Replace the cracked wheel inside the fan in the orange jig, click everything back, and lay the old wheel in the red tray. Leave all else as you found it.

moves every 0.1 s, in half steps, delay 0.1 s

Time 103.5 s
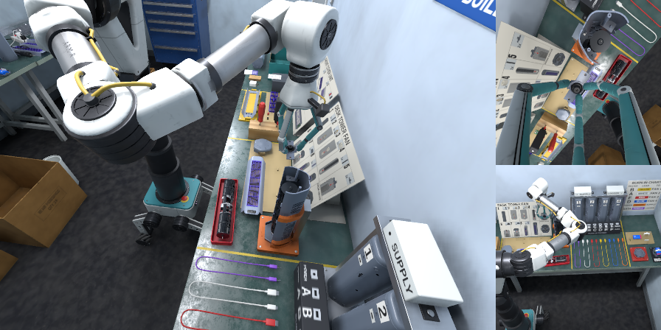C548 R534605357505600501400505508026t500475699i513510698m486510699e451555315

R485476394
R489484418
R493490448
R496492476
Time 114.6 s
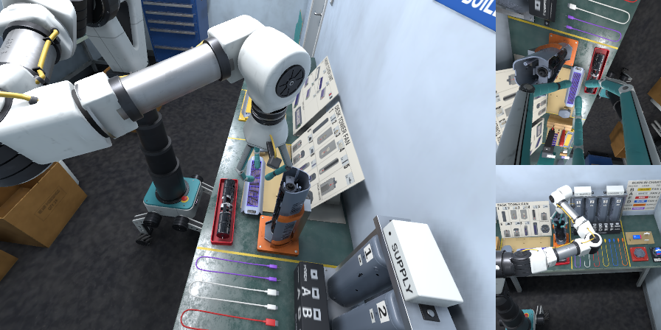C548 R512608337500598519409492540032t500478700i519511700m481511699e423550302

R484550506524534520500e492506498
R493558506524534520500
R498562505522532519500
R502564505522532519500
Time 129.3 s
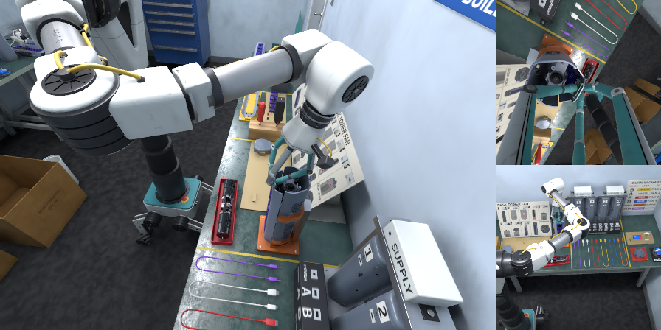C548 R523613335476597503404476517005t500490695i507505700m495506699e450547313

R499496502
Rt500500501i501500500
Rt500497502i506503500m493502501
Rt500498502i507503500
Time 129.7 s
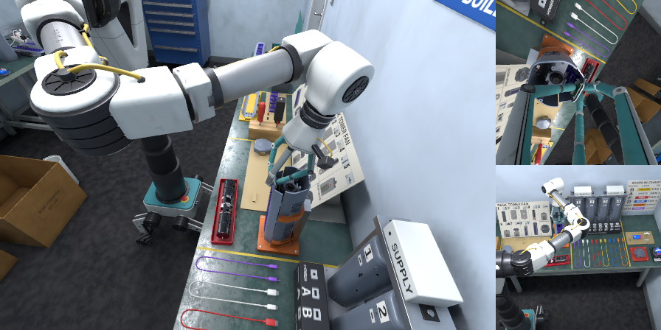C548 R523613335476597503404476517010t500487695i508506699m493507698e450547313

Rt500499502m494502501
Rt500499502
Rt500498502m498500500
Rt500497502m498500501
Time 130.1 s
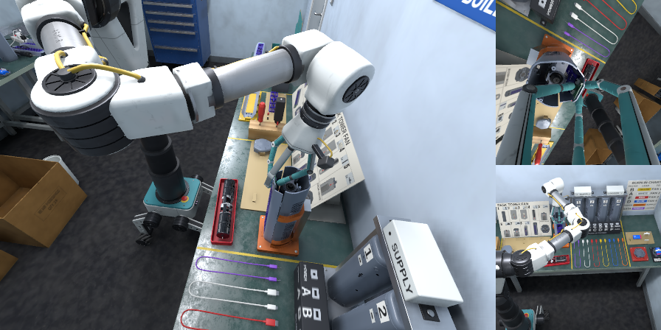C548 R523613335476597503404476517022t500484699i515509699m485509699e450547313

hold
R497494503
R497486503t500499500
R497474503
R494460504499500497500
R488458503498500490500
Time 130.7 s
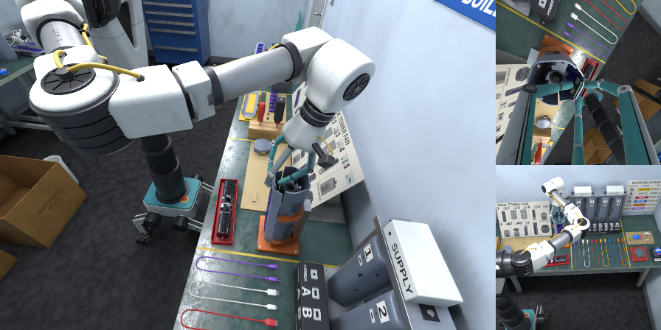C548 R523612335476597503404476517024t500482699i515509699m484509700e450546313

R476466504498498479500
R465482504497498468500
R456492504496498461500
R453500507494498455500
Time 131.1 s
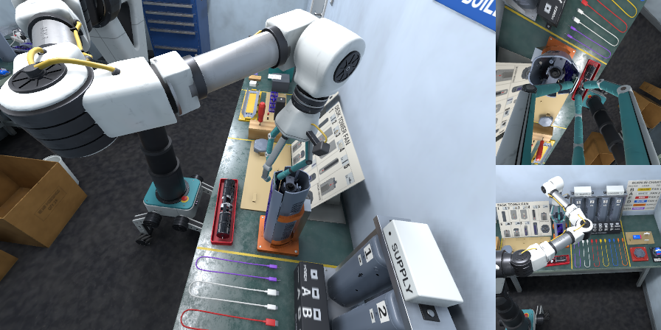C548 R521606336485599502402485516024t500481699i515509699m484509700e443544308

R450502508495498454500
R452510509495496454500
R456516509495496454500
R462528507495496454500
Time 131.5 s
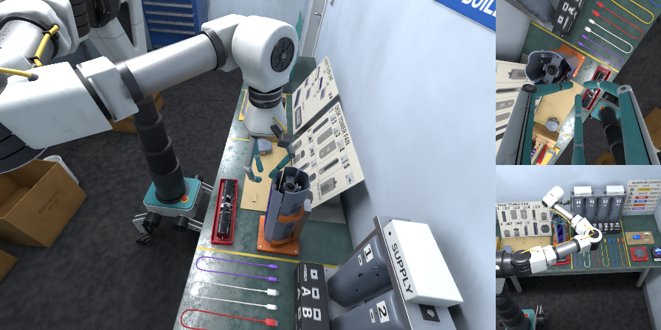C548 R515607336511599498402512515024t500481699i515509699m484509700e423544301

R468540507495498454500
R473554505496498452500
R480566506496496452500
R485576504495496454500
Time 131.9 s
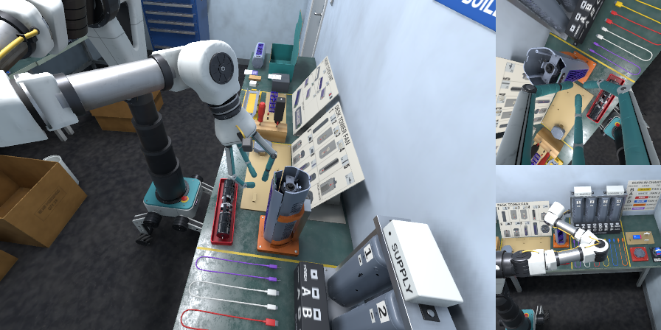C548 R511613336537593494408538513024t500481699i515509699m484509700e403542297

R489582506495496454500
R491584505495496454500
R491586505497494454500
R494588508497494459500
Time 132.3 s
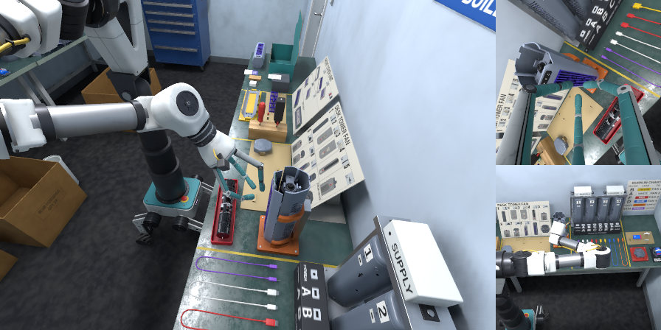C548 R511626335560579492421561510024t500481699i515509699m484509700e393541297

R500588509497494468500
R509582509497496479500
R518566504499496488500
R523546502
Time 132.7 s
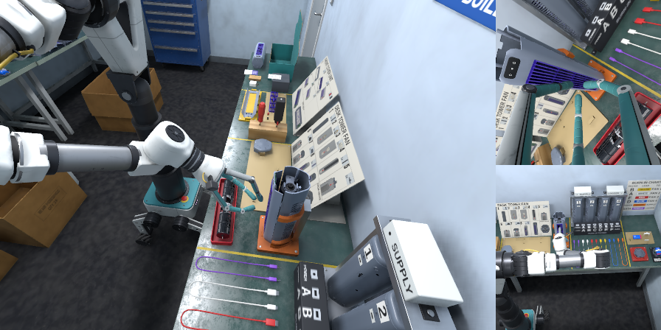C548 R512640336575566492434575507024t500481699i515509699m484509700e395546298

R523524502
R522510501
R520500500
R517498501
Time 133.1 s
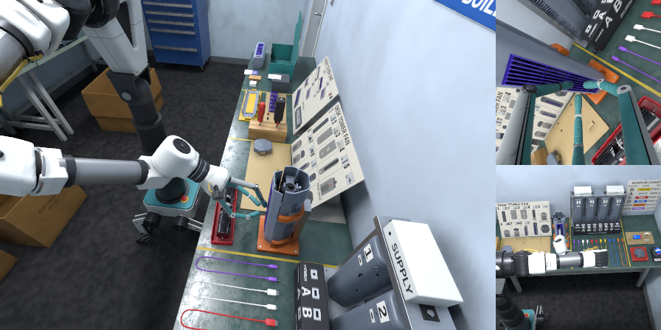C548 R516646336576564493436576506024t500481699i515509699m484509700e399551298

R513496501
R510496502
hold
R506498501t500496502
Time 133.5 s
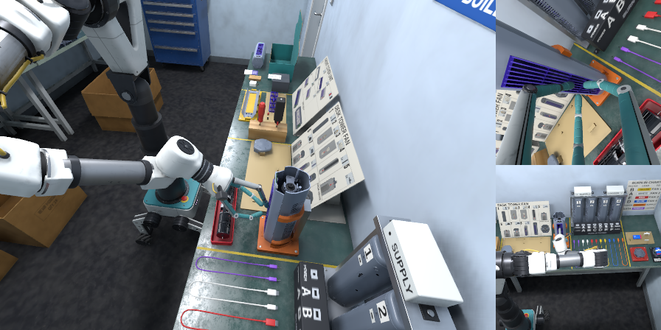C548 R518646336576564493436576506022t500484698i515509699m484509700e400552298

Rt500495502
Rt500494502
Rt500493502
R504498502
R497498501t500492503
R489498504t500490503i502501501m499501500
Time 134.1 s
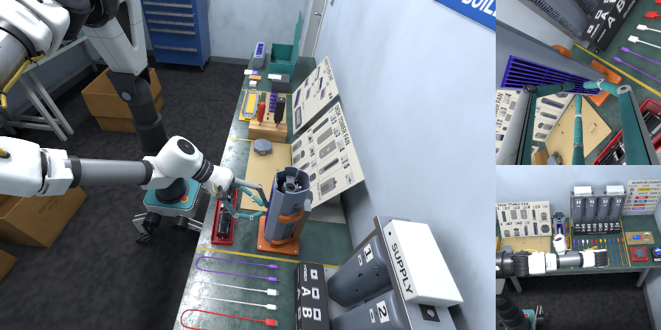C548 R518646336576564493436576506022t500485699i515509699m484509700e400552298

R476496513499500502500t500484502i507503500m494503499
R467494529499500506500t500478501i511506501m489506500
R468492560501502518500t500474499i514508500m486508500
R475492592503502528500t500476498i515509500m485509500e536512503
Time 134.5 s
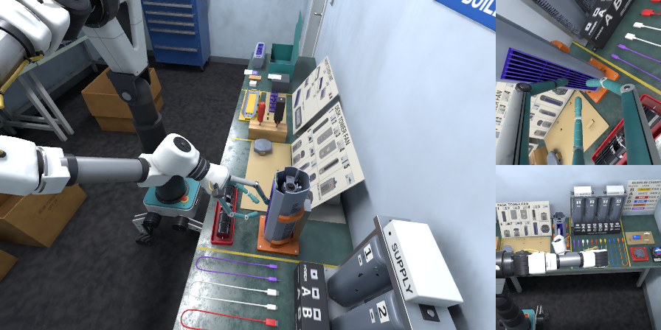C548 R515646338575566493434575506047t500465701i524513700m477513699e399551298

R488496618503502537500t500488499i516509500m484509500
R496500628504500539500t500493500i516509500m484509500
R501506628504500539500t500493500i515509500m485509500
R508510622504500535500t500494500m490506500
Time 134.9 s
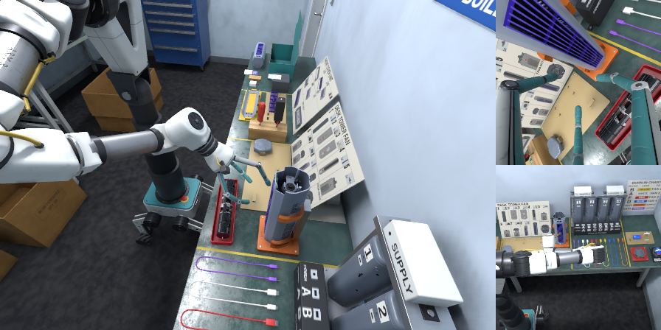C548 R512647356561579494421561509089t500447700i543525700m457525700e408555300

R517514618501500531500
R522518616502500529500
R525520615503500528500
R525520613504500526500
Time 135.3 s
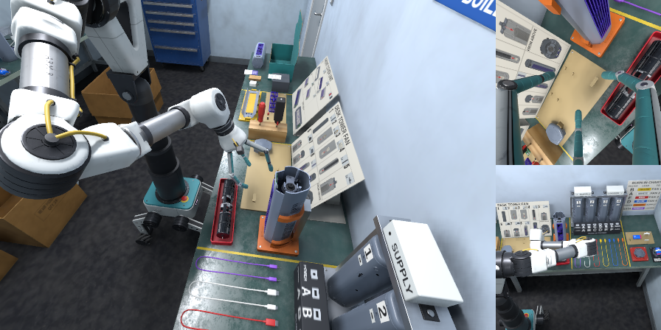C548 R514650376546589496412546510104t500442700i550529700m450529700e427564306

R526522611502500525500
R526522611502500525500e608524576
R525522613502500525500
R527520614504500526500
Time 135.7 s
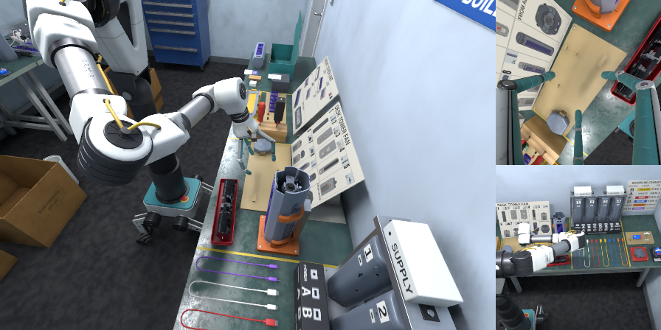C548 R518654392534594497407534511104t500442700i550529700m450529700e447571318

R525522613504500526500
R526522611504500526500
R525522608502500525500
R524522606503500523500
